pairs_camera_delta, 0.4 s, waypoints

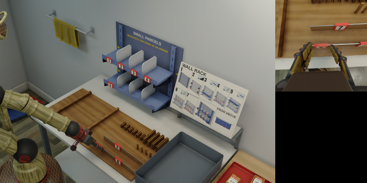R -238 314 1849, 35 44 83, 74 41 -53, 61. Camera 1425, 1 -80 -60

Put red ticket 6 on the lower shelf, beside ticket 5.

position x=+0 y=+0 z=+0 rotation rx=+0.2 ry=+0.0 rz=+0.3 grip=-23
